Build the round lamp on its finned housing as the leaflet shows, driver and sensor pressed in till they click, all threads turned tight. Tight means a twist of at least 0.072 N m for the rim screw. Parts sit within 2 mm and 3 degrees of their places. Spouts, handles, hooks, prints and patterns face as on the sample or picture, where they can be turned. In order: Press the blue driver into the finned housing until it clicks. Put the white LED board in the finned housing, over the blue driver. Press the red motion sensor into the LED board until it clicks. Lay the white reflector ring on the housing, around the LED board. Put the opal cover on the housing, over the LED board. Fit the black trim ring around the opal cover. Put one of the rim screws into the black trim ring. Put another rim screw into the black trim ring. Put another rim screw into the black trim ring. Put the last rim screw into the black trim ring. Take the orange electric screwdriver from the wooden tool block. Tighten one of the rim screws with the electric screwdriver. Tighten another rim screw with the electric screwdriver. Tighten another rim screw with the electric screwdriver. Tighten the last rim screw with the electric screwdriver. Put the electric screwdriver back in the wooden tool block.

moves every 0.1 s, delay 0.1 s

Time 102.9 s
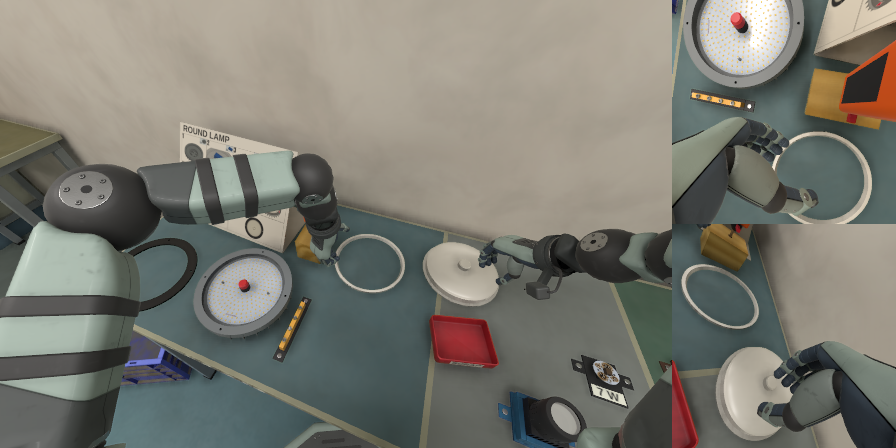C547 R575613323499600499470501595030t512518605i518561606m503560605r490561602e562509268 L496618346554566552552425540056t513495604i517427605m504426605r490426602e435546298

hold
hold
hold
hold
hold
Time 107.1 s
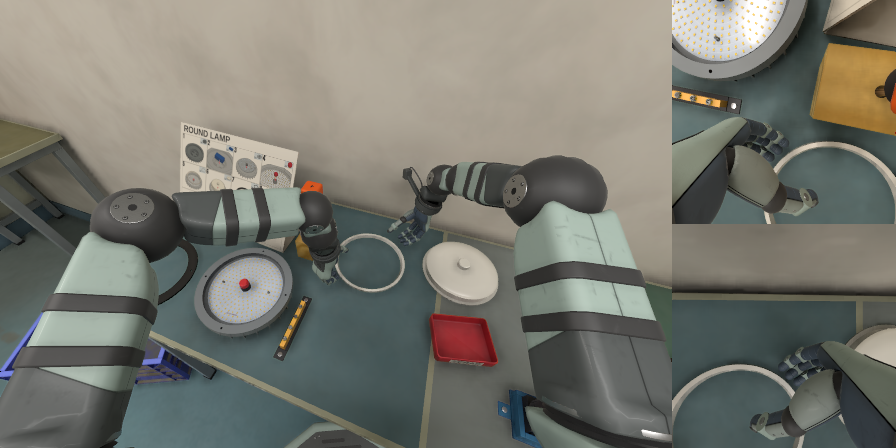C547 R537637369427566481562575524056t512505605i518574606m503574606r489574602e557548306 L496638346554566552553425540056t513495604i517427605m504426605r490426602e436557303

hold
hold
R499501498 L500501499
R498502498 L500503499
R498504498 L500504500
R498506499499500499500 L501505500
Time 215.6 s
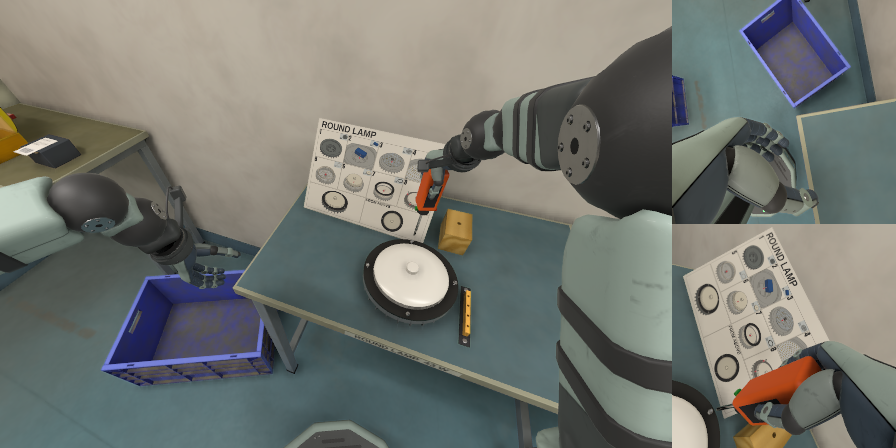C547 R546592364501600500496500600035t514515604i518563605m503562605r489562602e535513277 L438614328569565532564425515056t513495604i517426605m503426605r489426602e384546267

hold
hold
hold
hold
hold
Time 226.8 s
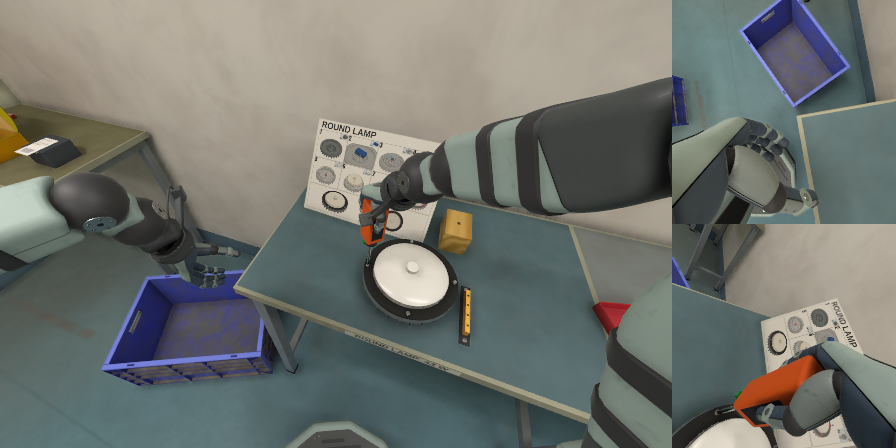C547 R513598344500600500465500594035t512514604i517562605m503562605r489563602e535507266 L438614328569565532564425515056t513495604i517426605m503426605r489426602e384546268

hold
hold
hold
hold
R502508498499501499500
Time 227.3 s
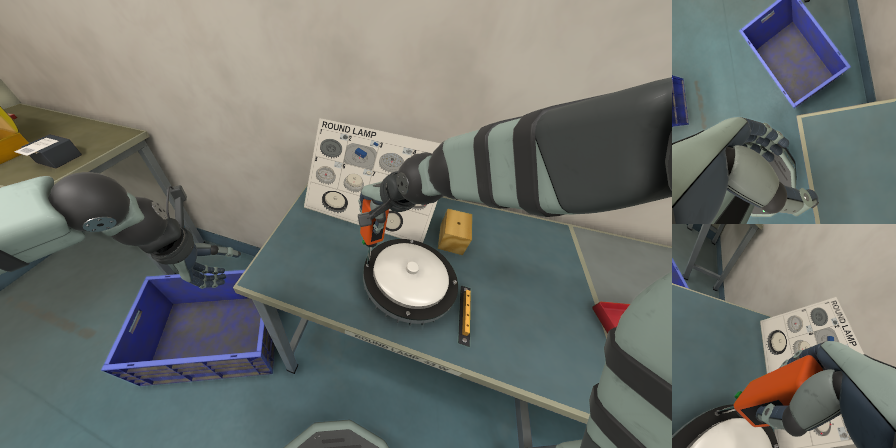C547 R513598344500600500466500594035t512514604i517562605m503562605r489563602e534507265 L438614328569565532564425515056t513495604i517426605m503426605r489426602e384546268

hold
R503507497499501500500
R501499500500500500500t507544481i500475491r501492498
hold
Rt512544481i499476491r500491498
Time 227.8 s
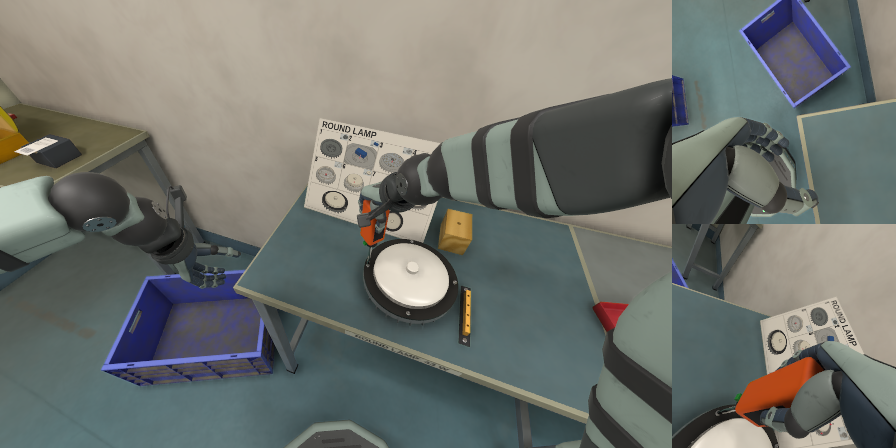C547 R513598344501600500466500594035t506514604i518561605m504563605r490566603e534507265 L438614328569565532564425515056t513495604i517426605m503426605r489426602e384546268

hold
Rt516545481i497478492m499484495r500491498
hold
R502500498500498500500t516545480i497478492
R502500498500491500500
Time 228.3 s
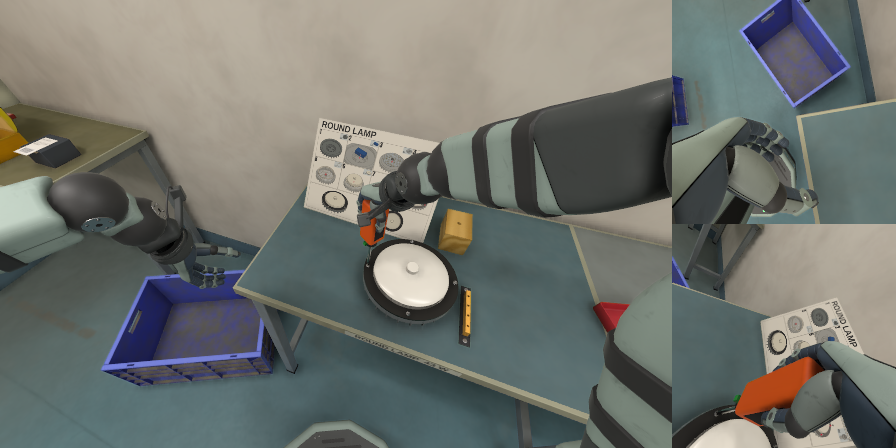C547 R513598344501600500465500594035t505514604i520560605m505564605r490567602e534507265 L438614328569565532564425515056t513495604i517426605m503426605r489426602e384546268

R501500499500486500500t516545479
R501500499500485500500
R501500499500487500500t512546479i498476491r500493499
hold
hold
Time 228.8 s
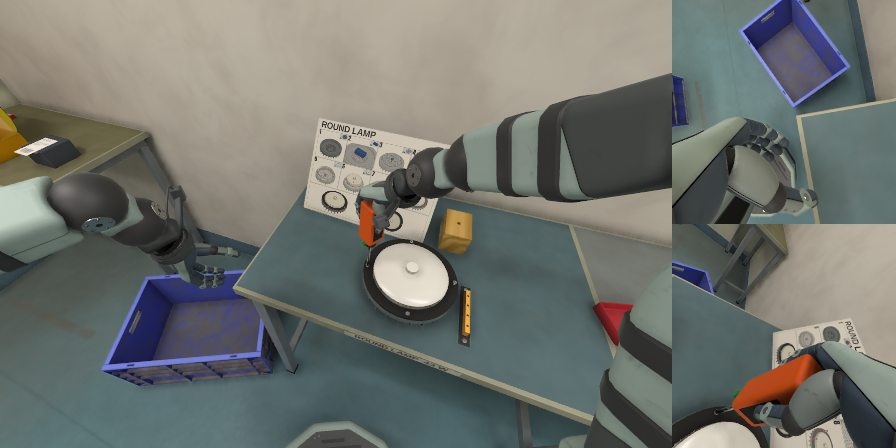C547 R513598344501600500444501583035t515514604i519562605m504562605r490563602e540508268 L438614328569565532564425515056t513495604i517426605m503426605r489426602e384546268

Rt505545479i497474490m499487495r500494499
R500500499501500501500
hold
hold
R502500500500496500500
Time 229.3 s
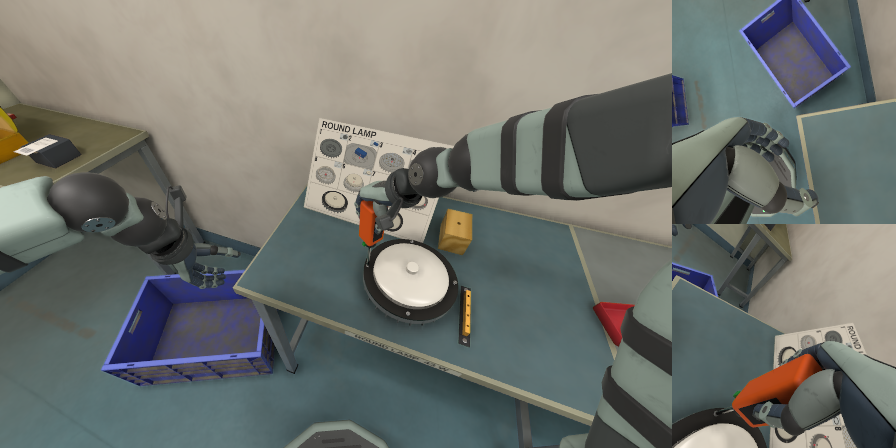C547 R513598344500600500443500582035t515514604i518562605m503562605r489562602e541508269 L438614328569565532564425515056t513495604i517426605m503426605r489426602e384546268

R501500500500491500500
R501500500501493500500
Rt502545480m501488497r501495499
hold
hold
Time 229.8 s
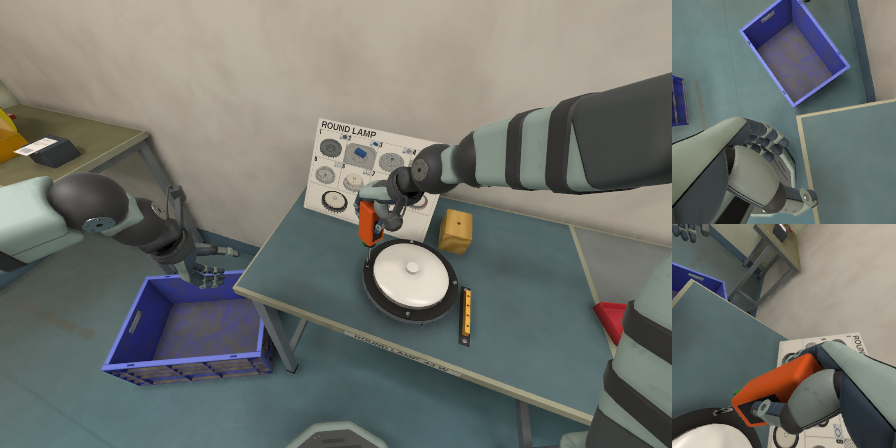C547 R513598344501600500435501576035t518514604i517562605m502561605r489560602e543508270 L438614328569565532564425515056t513495604i517426605m503426605r489426602e384546268

Re508501503
Rt500545480m501488496e522502505
Re532504507
Re535506509
Rt499544480e535509510
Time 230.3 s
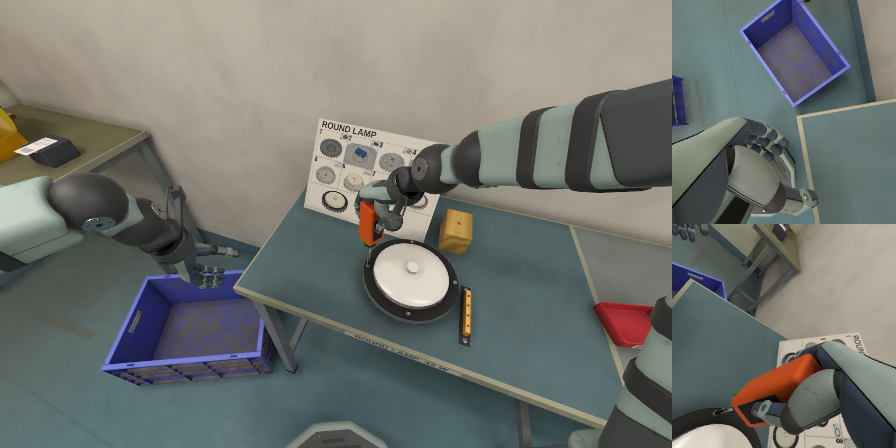C547 R513598344501600500436501576035t518514604i517562605m503561605r489560602e551509271 L438614328569565532564425515056t513495604i517426605m503426605r489426602e384546268

R501500499500500500500e533512511
Re531514512
Re530516513
Rt499544480e527518513
Re525520513
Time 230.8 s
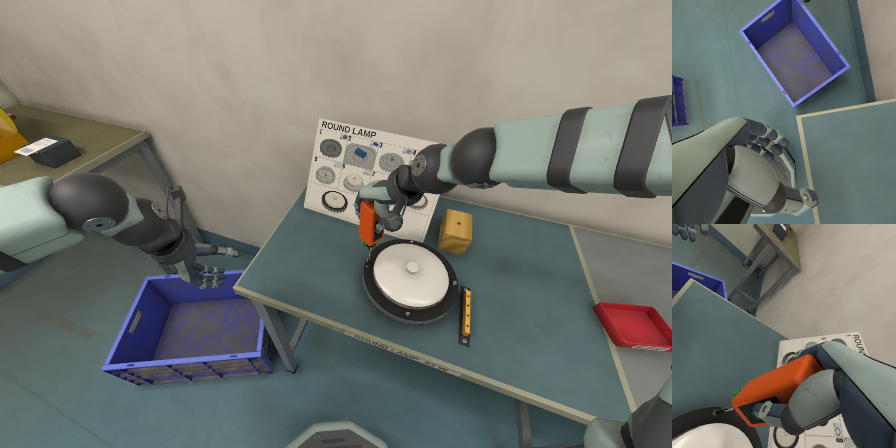C547 R513598344501600500436501576035t516514604i517562605m503561605r489561602e569515276 L438614328569565532564425515056t513495604i517426605m503426605r489426602e384546268

Re523522514
Re521523515
Re518524515
Re515524514
R501501499e513525514
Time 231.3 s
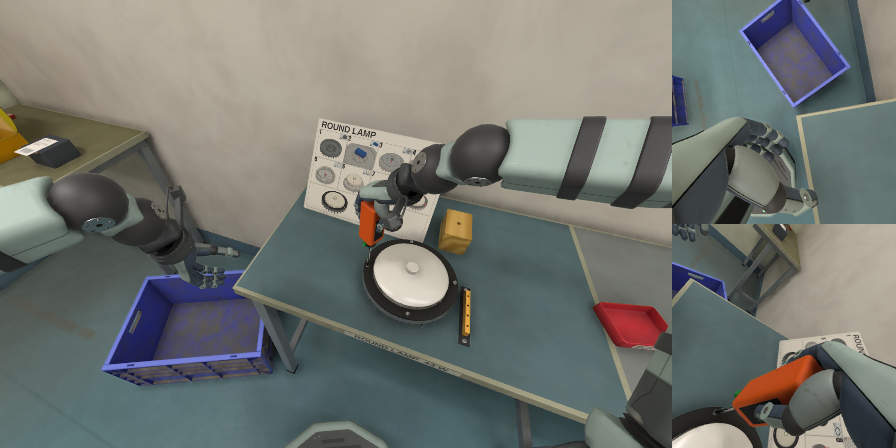C547 R513598344501600500436501576035t514514604i517562605m503562605r489562602e581526283 L438614328569565532564425515056t513495604i517426605m503426605r489426602e384546268

Re511525514
R501498499e507519511
R501492499e502507504
R501484498
R502477494t501544481m500486495r502493499
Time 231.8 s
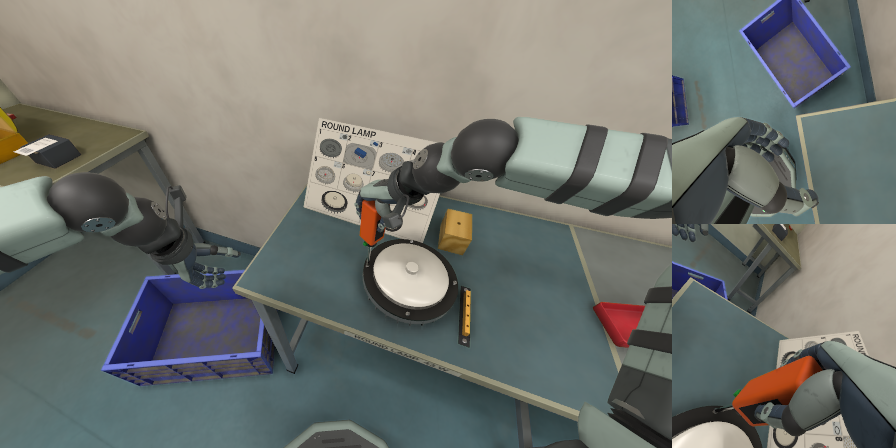C547 R513597344501600499436501576035t513514604i517562605m503562605r489562602e586536288 L438614328569565532564425515056t513495604i517426605m503426605r489426602e384546267

R507478484
R516488471500499500500
R523496463
R526499460500499501500
R526499459499498501500
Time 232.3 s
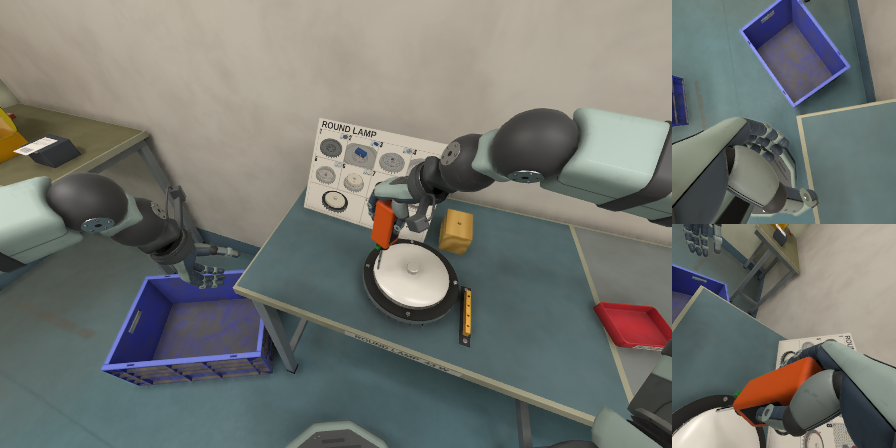C547 R520589333500600500435500576035t511514604i517561605m503562605r490563603e594534279 L438614327569565532564425515056t513495604i517426605m503426605r489426602e384546267

R525499459
R522501463
R518505469500499500500e520521483
R512508479e514520492
R506511489
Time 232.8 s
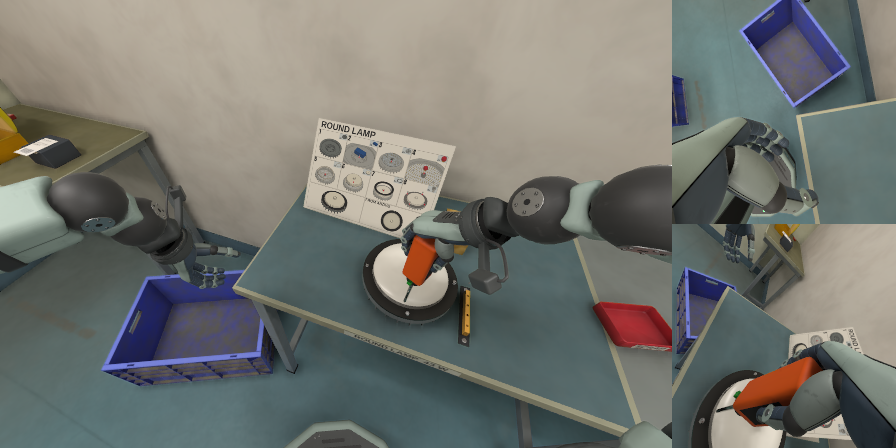C547 R532591314499600500433500575035t511514604i517561605m503562605r490563603e609543265 L438614328569565532564425515056t513495604i517426605m503426605r489426602e383546268

R501509496t505545480i500475491r500492498
hold
hold
hold
hold
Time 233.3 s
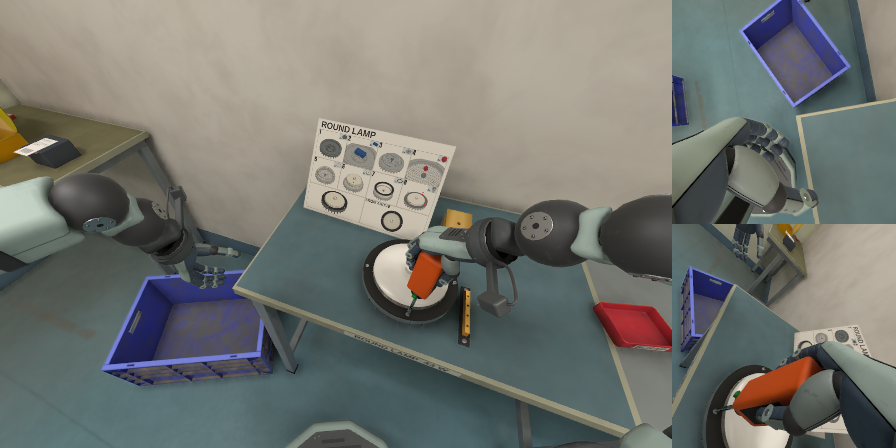C547 R533595311499600499433500574035t511514604i519561605m503562605r490563603e611547264 L438614328569565531564425515056t513495604i517426605m503426605r489426602e384546268

R501500500
R501501500
hold
hold
hold
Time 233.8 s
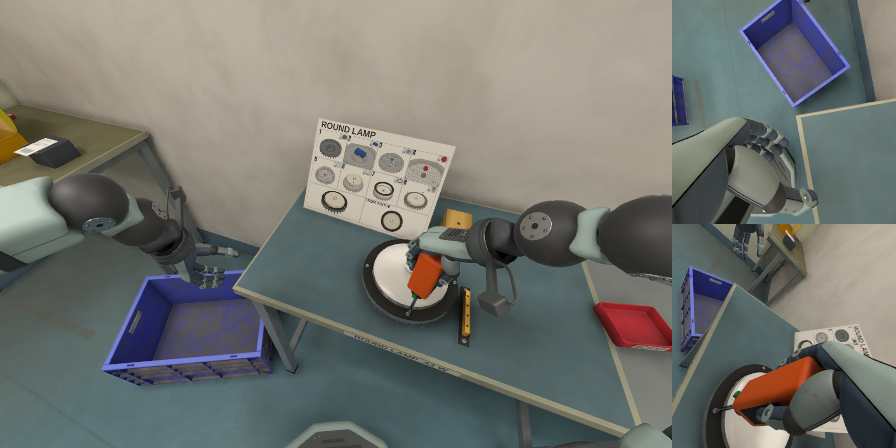C547 R534595311499600499433500574035t511514604i519561605m503562605r490563603e611547264 L438614328569565532564425515056t513495604i517426605m503426605r489426602e383546268

Rt506545480r500493498
R500499499
R500501499
R500503498
R501506498
R501507498
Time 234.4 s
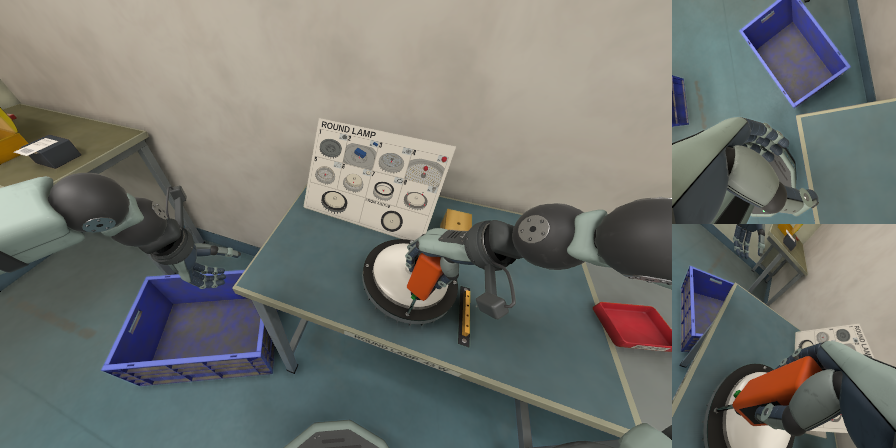C547 R534597311499600499433500574035t512514604i519561605m503562605r490562602e612548264 L438614328569565532564425515056t513495604i517426605m503426605r489426602e384546268

R501507497
R501508497499500499500
R502509499
hold
hold
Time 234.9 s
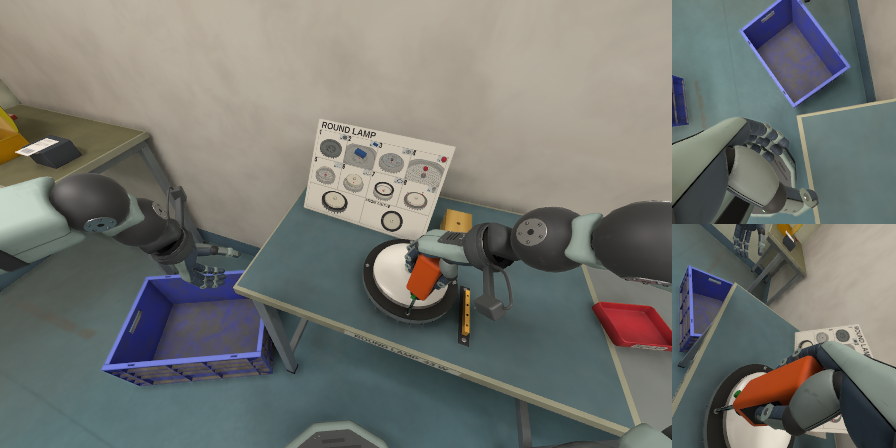C547 R534597312499600500433499574035t512513604i519561605m503562605r490562602e612548265 L438614328569565532564425515056t513495604i517426605m503426605r489426602e384546269

hold
R502508498499501500500
hold
R502508498499501499500
hold
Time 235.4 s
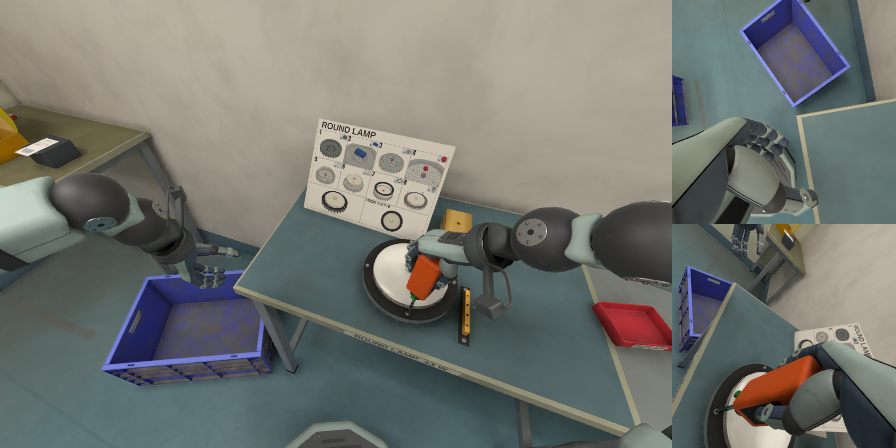C547 R534597312499600500434499575035t512513604i519561605m503562605r490562602e612548265 L438614328569565532564425515056t513495604i517426605m503426605r489426602e384546268

hold
hold
hold
R502508498499501500500
hold
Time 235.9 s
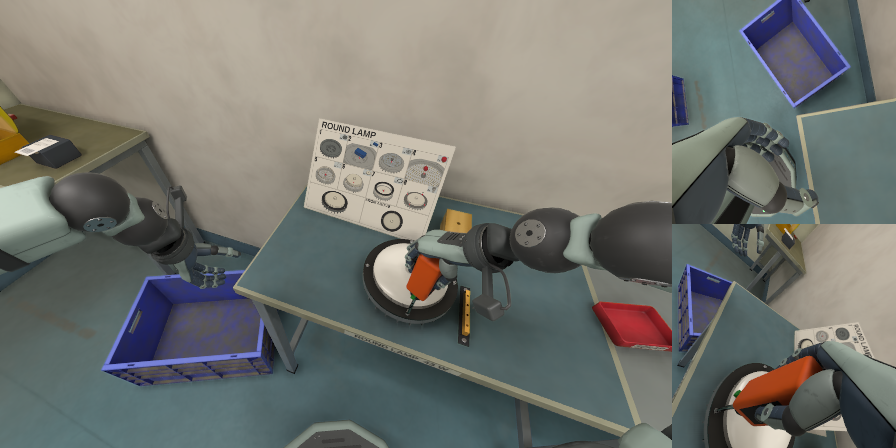C547 R534597312499600500434499575035t512513604i519561605m503562605r490562602e612548265 L438614328569565532564425515056t513495604i517426605m503426605r489426602e384546268

hold
R502507498
R502507498499501499500
hold
hold
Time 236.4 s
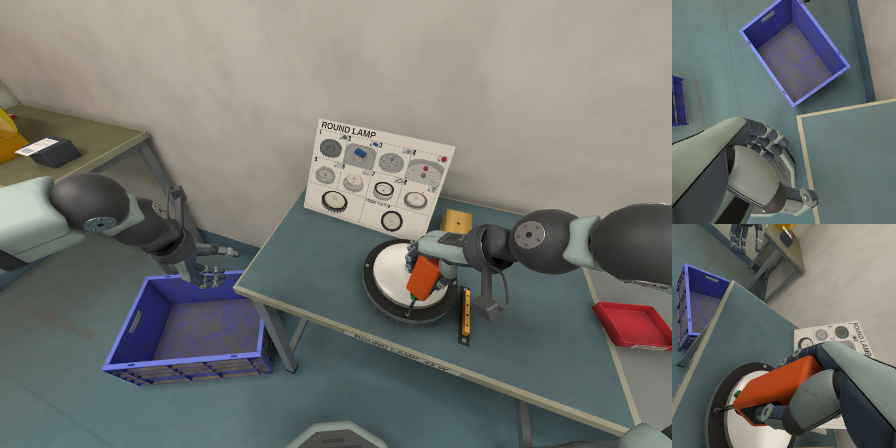C547 R534598312499600500435499576035t512513604i519561605m503562605r490562602e612548265 L438614328569565532564425515056t513495604i517426605m503426605r489426602e384546268

hold
R501499500500500500500
Rt511545480i496477492m500484495r500492499
hold
Rt518544480m499482494
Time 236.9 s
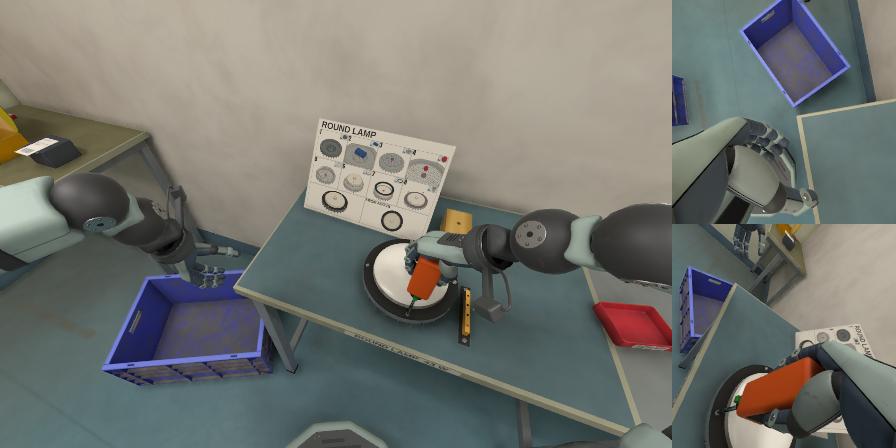C547 R533598311498600500434499575035t503515603i519560605m505564605r489567603e612548264 L438614328569565532564425515056t513495604i517426605m503426605r489426602e384546268

hold
Rt520544480i499477492r501490498
R501499499500496499500
R501500499500487499500t521545479m498482494
R501500499500481499500
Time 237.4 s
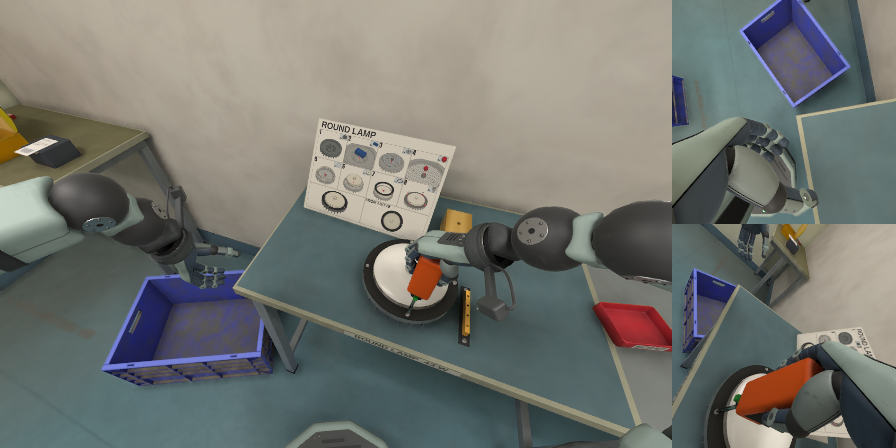C547 R534598311499600500429500570035t505514604i519560605m505564605r489566602e612549264 L438614328569565532564425515056t513495604i517426605m503426605r489426602e384546268

R500500498500479499500
R500500498501486500500t514545479i498475491m500484495r501492498
R500500498501495500500
hold
hold
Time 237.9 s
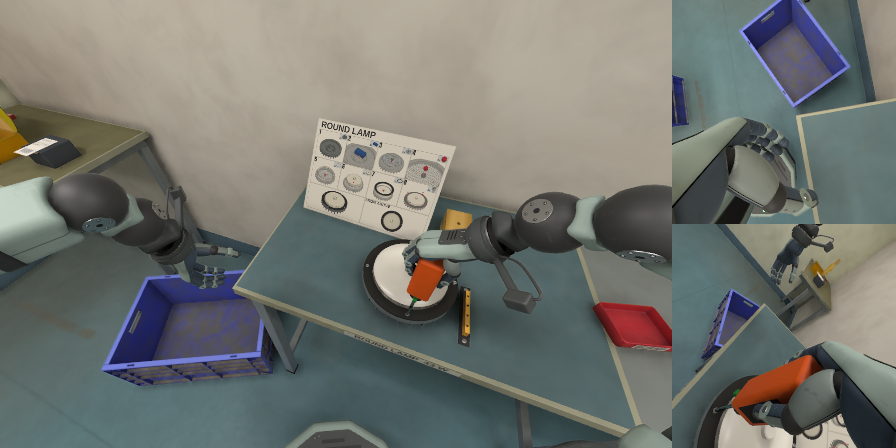C547 R534597311499600500413499549035t516514604i516562605m503562605r488561602e613552263 L438614328569565532564425515056t513495604i517426605m503426605r489426602e383546268

R500500499500495500500t507545479m500486495
R500500499500488500500
R500500499500486500500
R500500499500487500500t503545479i502474491m501488496r501496500
R499500499500492500500
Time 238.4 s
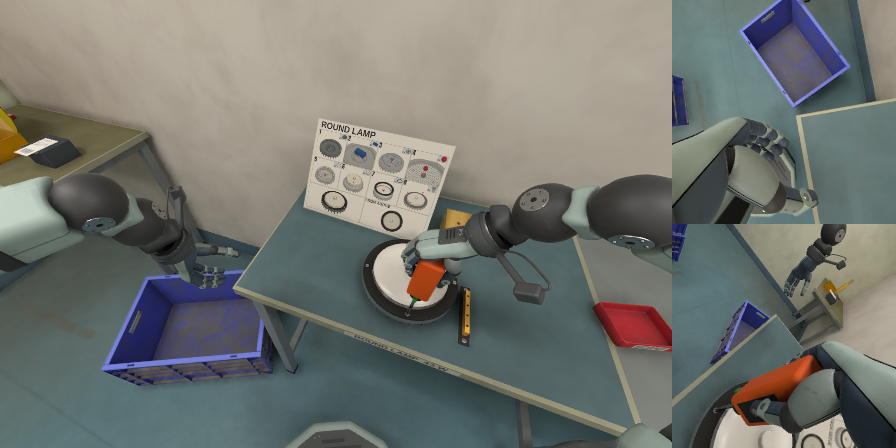C547 R534598311500600499405500533034t520515604i515562605m501560605r489559601e613552265 L438614328569565532564425515056t513495604i517426605m503426605r489426602e383546268

Rt498544480i502472490r501497500
hold
Rt496544480i498473490r500496499
R501499499
R501494499
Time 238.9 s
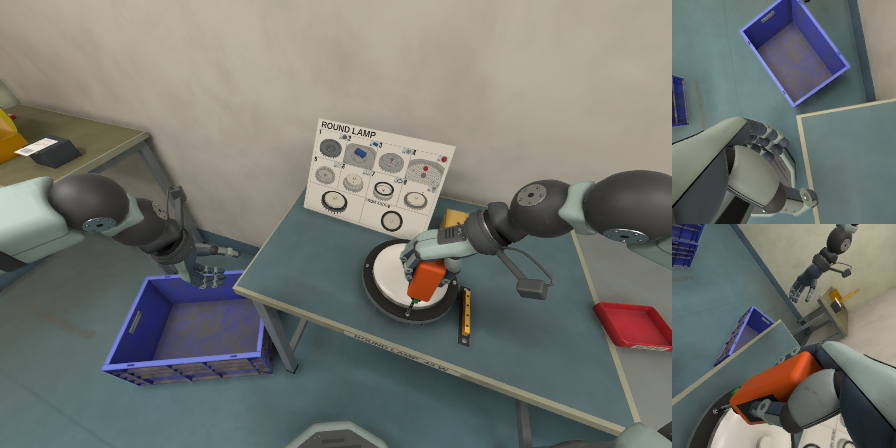C547 R534597311500600499404500528035t519514604i522562605m502561605r489559602e612551266 L438614328569565532564425515056t513495604i517426605m503426605r489426602e384546268

R501487500
R504478502501502500500
R510477505501505500500t499545480i495474491m501486495r502494499
R521485511500510500500
R530494518500515500500
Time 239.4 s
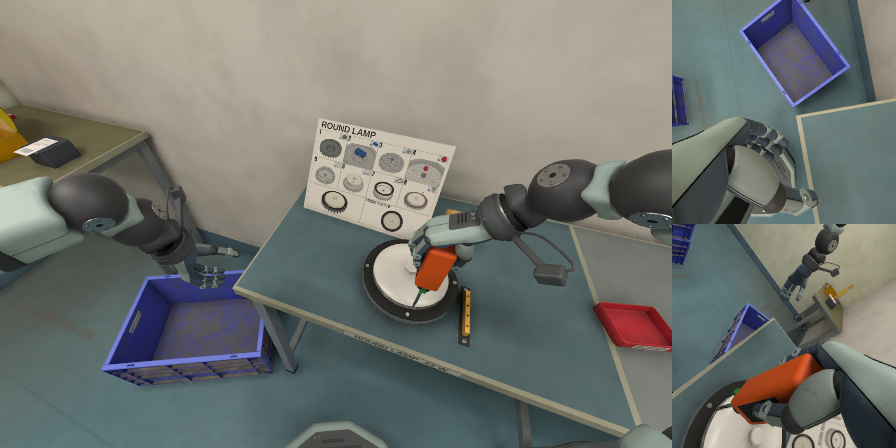C547 R537590313500600500406500534035t516514604i519562605m502562605r489561602e613549264 L438614328569565532564425515056t513495604i517426605m503426605r489426602e384546268

R534499520500518500500
R535499520500518500500
R535498520501518500500t499544480
R533499519501517500500
R531502517500516499500
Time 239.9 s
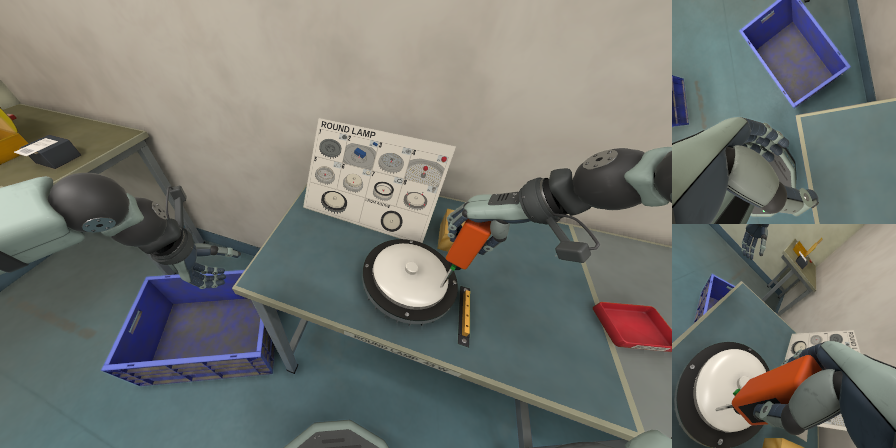C547 R556590325499600500422499562035t514514604i517562605m502562605r489562603e615554259 L438614328569565532564425515056t513495604i517426605m503426605r489426602e383546267

R527505515500514499500
R516509510500508500500
R506511503
R501506500
Rt500544480
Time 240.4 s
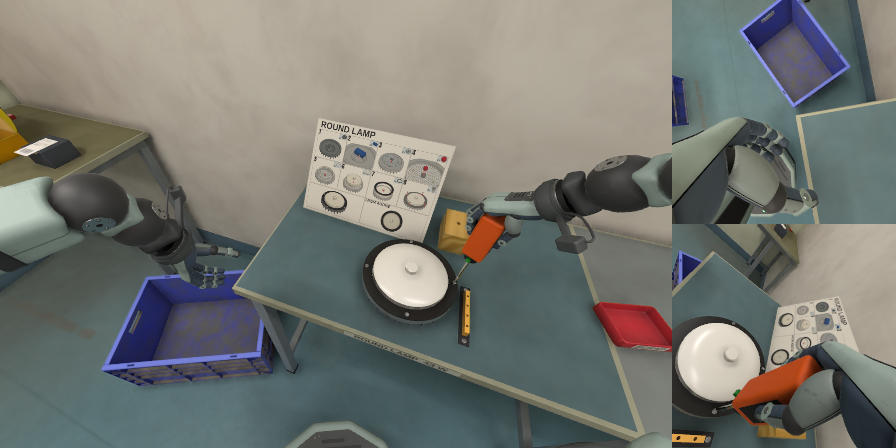C547 R566594331499600500433500574035t513514604i517562605m502562605r489562603e616557258 L438614328569565532565425515056t513495604i517426605m503426605r489426602e383546267

hold
hold
R499499498
hold
R499500499
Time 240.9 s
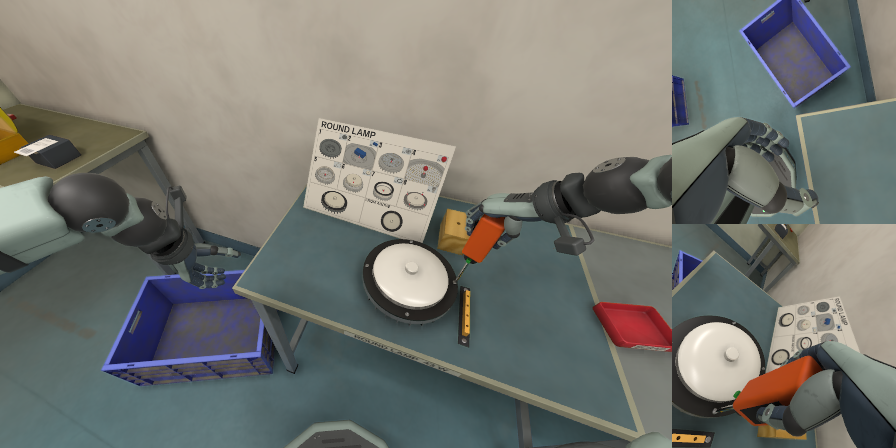C547 R566595331499600500433500574035t511514604i517562605m502563605r489563603e617557258 L438614328569565532564425515056t513495604i517426605m503426605r489426602e383546267

R499501499
R499503498
R499505498
R500506498
R501507497
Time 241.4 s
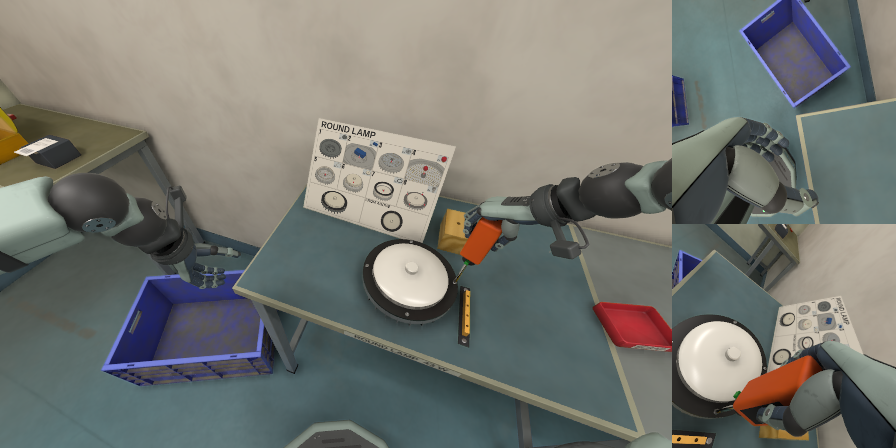C547 R565596331499600500433499574035t510514604i517562605m502563605r489563603e617558258 L438614328569565532564425515056t513495604i517426605m503426605r489426602e383546268

R501509497
R501509498
R502509499499501500500
hold
hold
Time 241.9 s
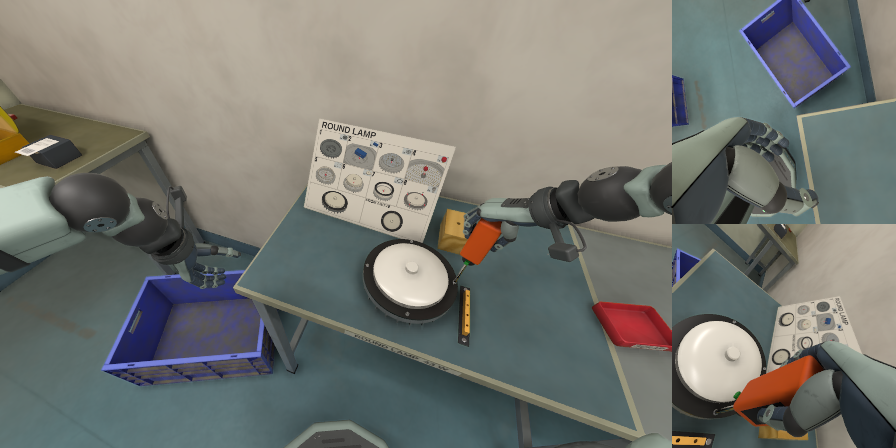C547 R566597331499600502433498575035t510514604i517561605m502563605r489564603e618559258 L438614328569565532564425515056t513495604i517426605m503426605r489426602e384546269

hold
hold
R501508498499501499500
hold
R502508498
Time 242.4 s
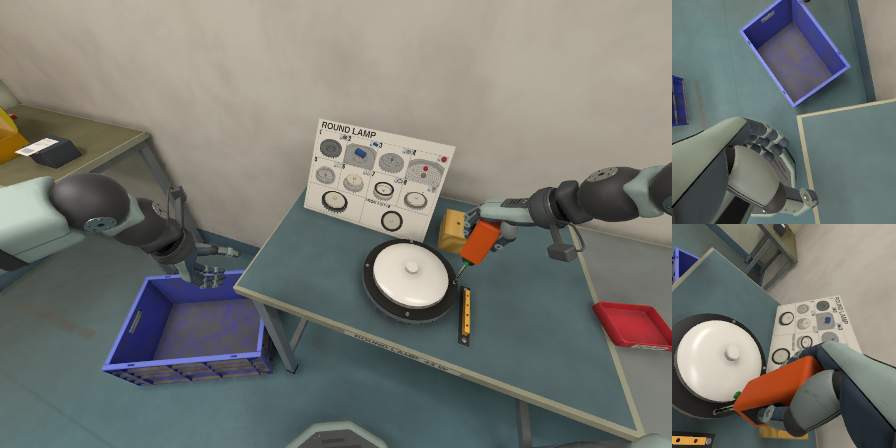C547 R566597331500600502434498575035t510514604i517561605m502563605r489564603e618559258 L438614328569565532564425515056t513495604i517426605m503426605r489426602e384546268

R502508498499501500500t505544481i500475491r501491497
hold
R502508498
hold
R502508498498501500500i497476492r501492498
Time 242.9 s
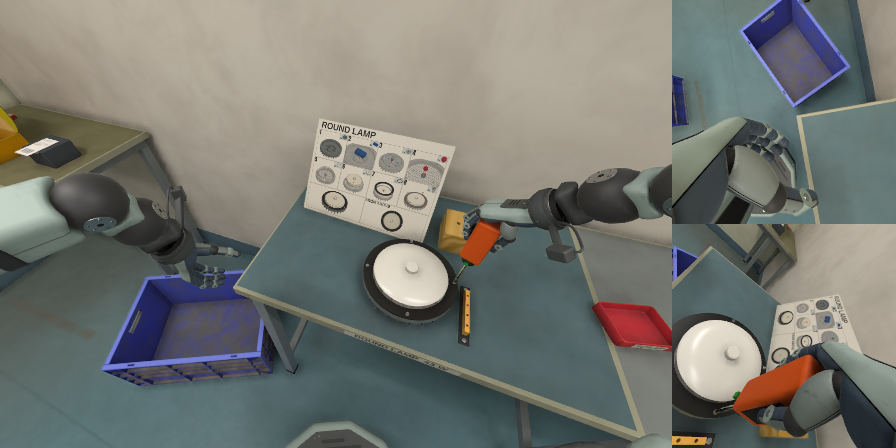C547 R566597331499600502435498576035t510514604i520561605m503563605r489564602e618559258 L438614328569565532564425515056t513495604i517426605m503426605r489426602e384546268

hold
hold
hold
R502507499499501500500t506544481
hold
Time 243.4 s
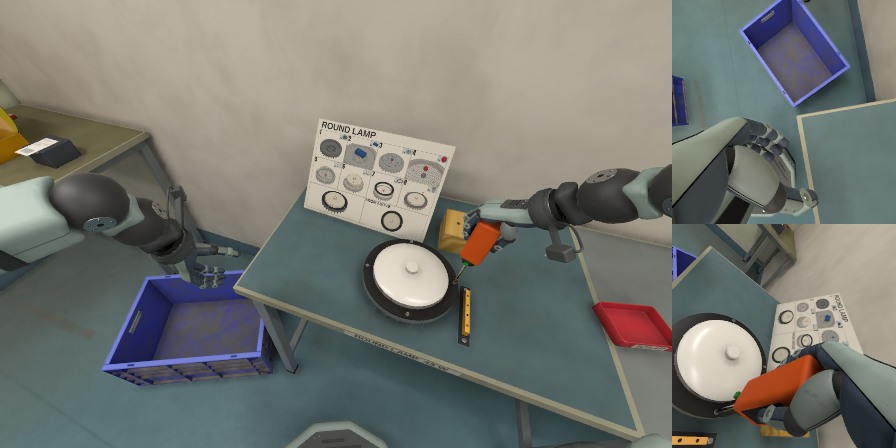C547 R566598331499600501435498576035t510514604i519561605m503563605r489564602e618559258 L438614328569565532564425515056t513495604i517426605m503426605r489426602e384546268

hold
R501507498
R501507498499501499500t507544481r501492499
R501499500500500500500
R501499500
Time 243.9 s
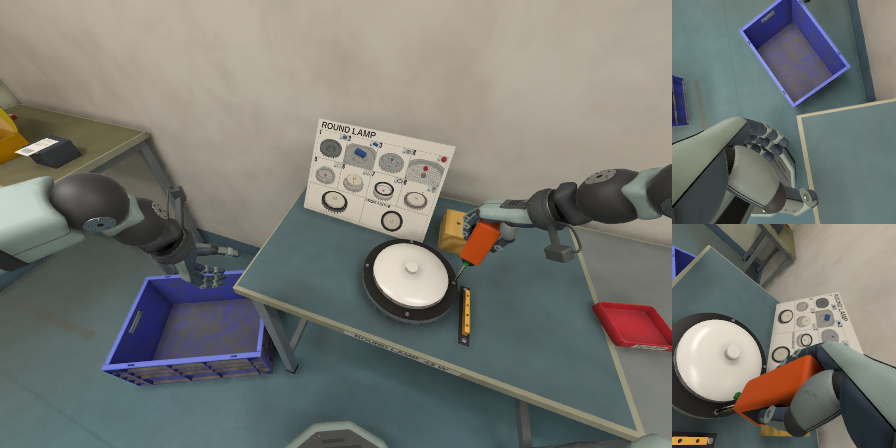C547 R566598331499600501436499576035t508514604i520561605m503564605r489565602e618559258 L438614328569565532564425515056t513495604i517426605m503426605r489426602e384546268

Rt510544481m501483495
hold
hold
Rt512545481r501491498
R500500499500499500500
